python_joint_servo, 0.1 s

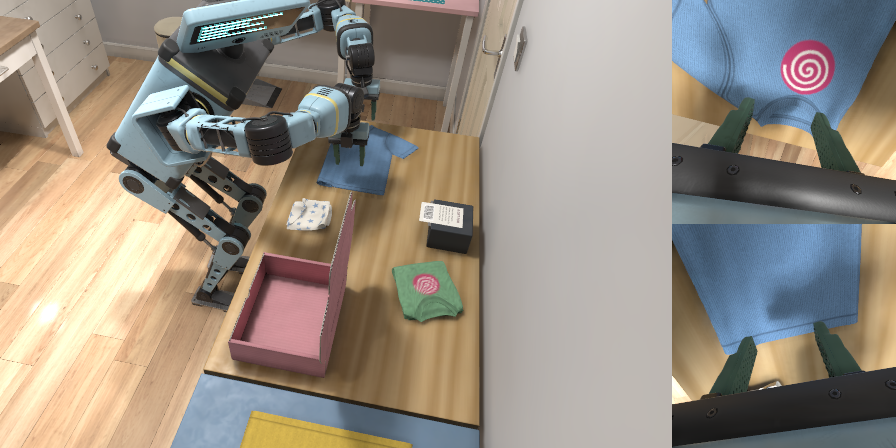R joints 147 29 -106 102 -77 80 -21, 531 -117 864, 9 -1 -100, 100 1 9, 61. L joints 140 32 -96 102 -83 87 -21, 534 127 863, 9 0 -100, -100 1 -9, 61. Torso joints 265. Base. Camera 670 -1309 1813, -10 69 -71, 98 18 4
right.servo_j([2.571, 0.508, -1.846, 1.773, -1.352, 1.404, -0.366])
right.gripper.move(0.061)
left.servo_j([2.440, 0.561, -1.681, 1.778, -1.447, 1.516, -0.371])
left.gripper.move(0.061)
torso.move(0.265)
base.move(0.000, 0.000, 0.000)

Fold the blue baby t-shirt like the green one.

right.servo_j([2.519, 0.458, -1.843, 1.608, -1.318, 1.436, -0.475])
left.servo_j([2.400, 0.502, -1.681, 1.604, -1.417, 1.539, -0.487])
